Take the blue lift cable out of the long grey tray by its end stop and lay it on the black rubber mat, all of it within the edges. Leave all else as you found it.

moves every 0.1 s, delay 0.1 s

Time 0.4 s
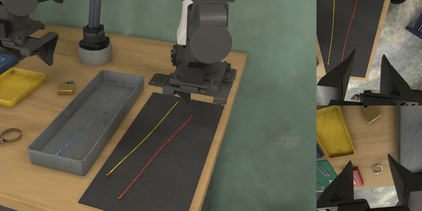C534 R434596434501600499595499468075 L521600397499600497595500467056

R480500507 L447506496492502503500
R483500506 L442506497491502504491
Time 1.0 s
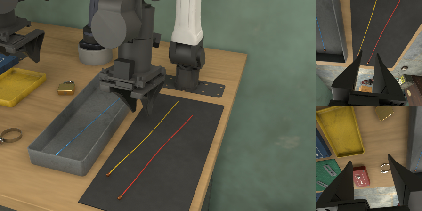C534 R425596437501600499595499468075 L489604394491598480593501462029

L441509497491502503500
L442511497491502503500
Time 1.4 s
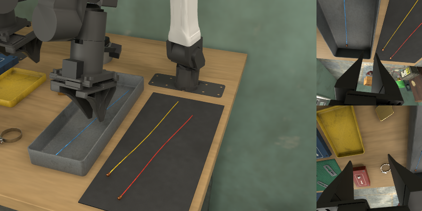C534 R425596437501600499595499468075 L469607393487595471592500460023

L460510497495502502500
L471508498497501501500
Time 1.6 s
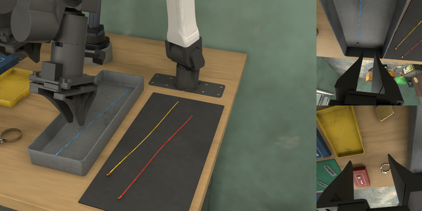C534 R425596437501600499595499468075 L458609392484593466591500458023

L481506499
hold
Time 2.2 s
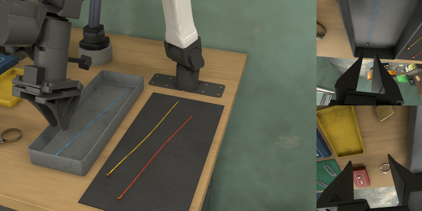C534 R425596437501600499595499468075 L451611392484592465590500457023

L493517490
L492520488
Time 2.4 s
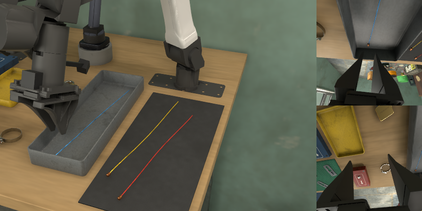C534 R425596437501600499595499468075 L451613391484592465591500457023

L493521488
L495519490
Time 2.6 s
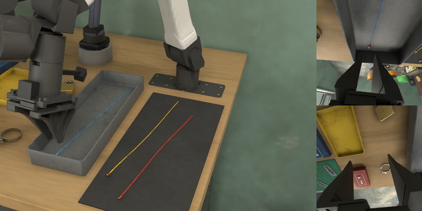C534 R425596437501600499595499468075 L449617389484592465591500458023

L496514493
L497511495
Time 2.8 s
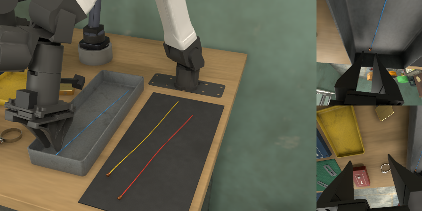C534 R425596437501600499595499468075 L448621387484592465591500458023

hold
L499503498
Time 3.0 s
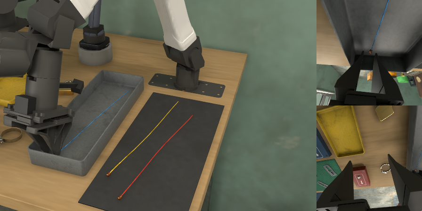C534 R425596437501600499595499468075 L448622386484592465591500458023

hold
hold
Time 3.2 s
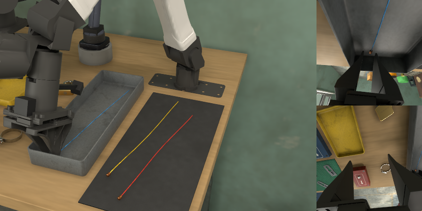C534 R425596437501600499595499468075 L447623386484592465591500458023

L500502499
L501504498500500500493
L501505499
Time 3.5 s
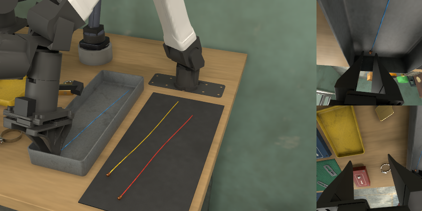C534 R425596437501600499595499468075 L448623385484592465591500458023

L501505500
hold
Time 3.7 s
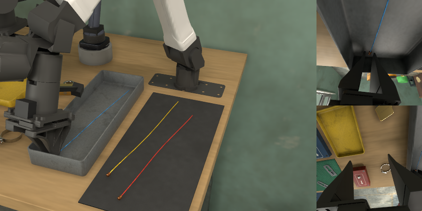C534 R425596437501600499595499468075 L448624385484592464591499458016

L500502500500501500484
hold
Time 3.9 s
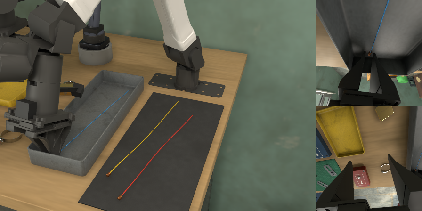C534 R425596437501600499595499468075 L448624385484592464591500458016

L501502500500500500500
hold
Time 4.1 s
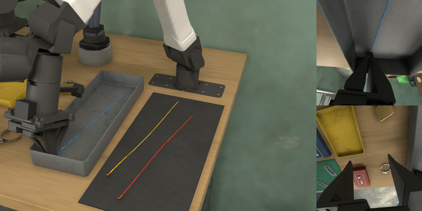C534 R425596437501600499595499468075 L448624385483592464591500458005

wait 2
L501493500
L502483500
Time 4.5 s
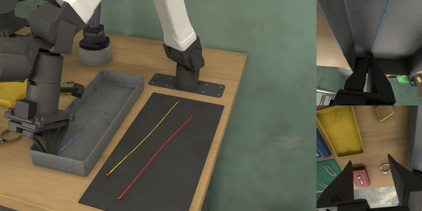C534 R425596437501600499595499468075 L448624385483592464591500458005

L501469500
L500459499
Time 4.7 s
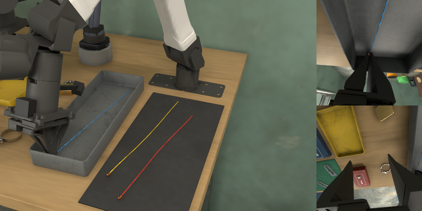C534 R425596437501600499595499468075 L448623385484592465591500458005

L500453499
L500452500
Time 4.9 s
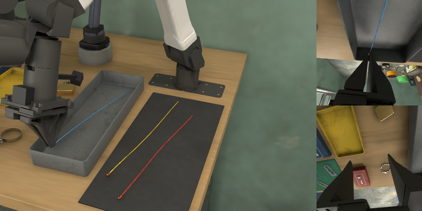C534 R425596437501600499595499468075 L448615385483592464591500458005

L501457501
L502466501
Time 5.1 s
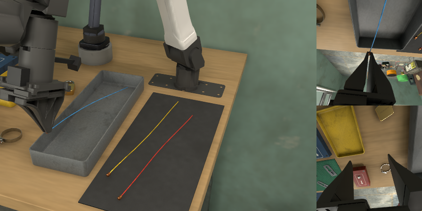C534 R425596437501600499595499468075 L448606385483592464591500458005

L502479501
hold
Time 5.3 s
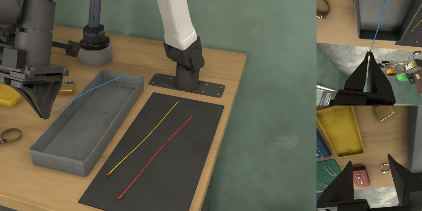C534 R425596437501600499595499468075 L448599385483592464591500458005

hold
hold
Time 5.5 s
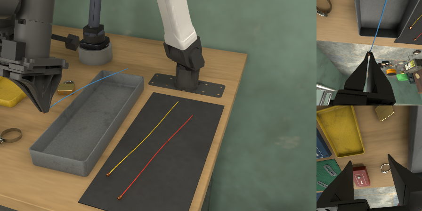C534 R425596437501600499595499468075 L448597385484592465591500458005

hold
L510499495500499500500
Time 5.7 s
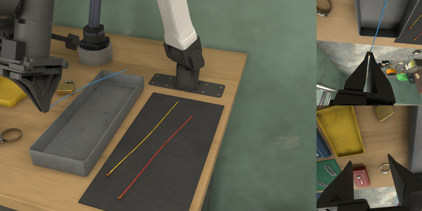C534 R425596437501600499595499468075 L448597385484592465591500458005

L521499490500498500500
L532500484500497500500
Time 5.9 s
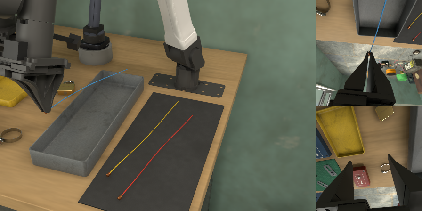C534 R425596437501600499595499468075 L450597384484592464591500459005

L538499480500497500500
L544499477500497500500
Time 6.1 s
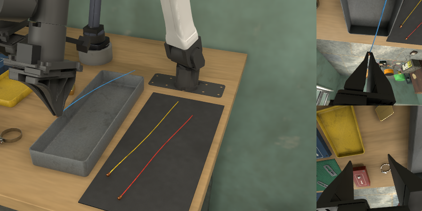C534 R425596437501600499595499468075 L455597382485592464592500460005

L549499474500497500500
L551500474500497500500
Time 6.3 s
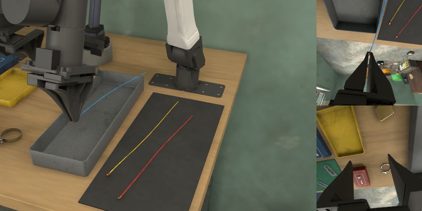C534 R425596437501600499595499468075 L465596376486592464593500462005

L552500473500496500500
L551500474
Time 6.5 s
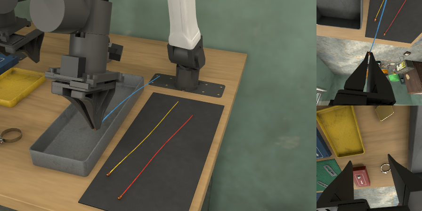C534 R425596437501600499595499468075 L473596373486592464593500464005

L551500474500497501500
L549506475500497501500
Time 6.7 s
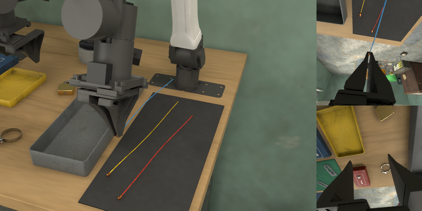C534 R425596437501600499595499468075 L485596367488592463594499467005

L546514477500497500500
L536529483500498500500
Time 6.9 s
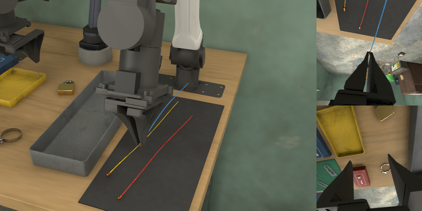C534 R425596437501600499595499468075 L494598362488592463595500469005

L525542488
L513548494
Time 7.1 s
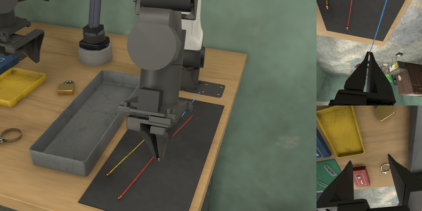C534 R425596437501600499595499468075 L501604359489592463595500470005

L506548497
L501540499
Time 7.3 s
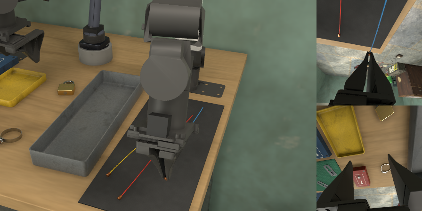C534 R425596437501600499595499468075 L503611358488592463595500470005

L500533500
L500522500
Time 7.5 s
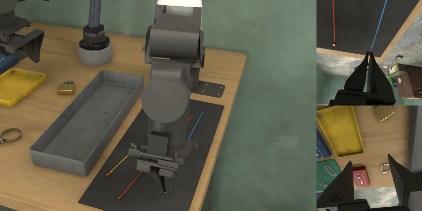C534 R425596437501600499595499468075 L503620358489592463595500470005

L499514500
hold
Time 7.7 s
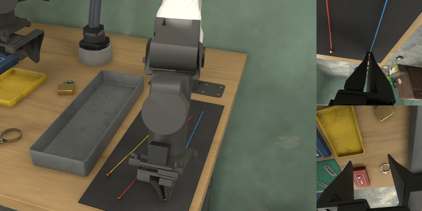C534 R425596437501600499595499468075 L503623358489592463595500470005

L500503500
hold
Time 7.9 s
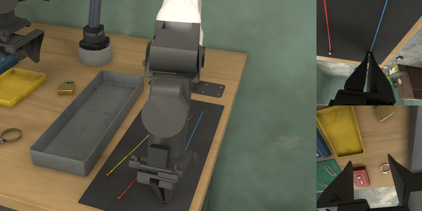C534 R425596437501600499595499468075 L503625358489592463595500470005

hold
L499502500500500500514
hold
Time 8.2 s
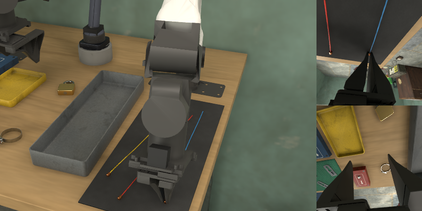C534 R425596437501600499595499468075 L503625358489592463595500470009

L496502502
hold
L496498503
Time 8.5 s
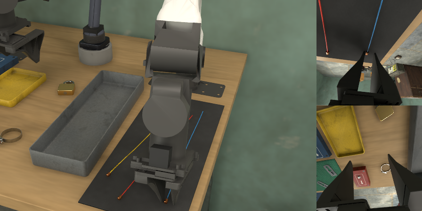C534 R425596437501600499595499468075 L504624357490592462596498471018

L498490506
L500478511501501502526
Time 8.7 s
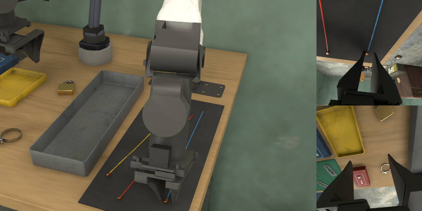C534 R425596437501600499595499468075 L504624357490592462596498471019

L502466514
L504459517500500501540
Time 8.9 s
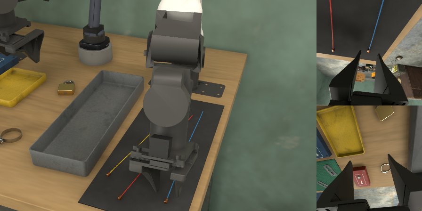C534 R425596437501600499595499468075 L504619360489592463595500470044

L505456519500500500530
L505459517
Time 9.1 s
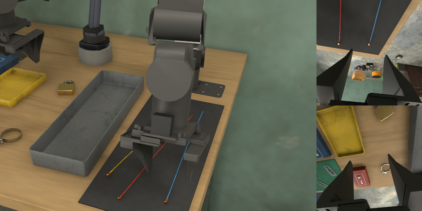C534 R425596437501600499595499468075 L504613362489592463595500470066

L504466514
L503476510
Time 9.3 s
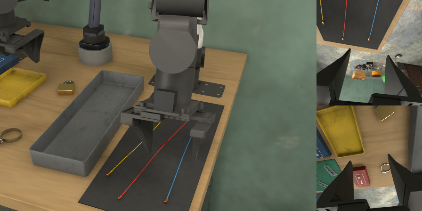C534 R425596437501600499595499468075 L505606365489592463595500470075

hold
L501495502
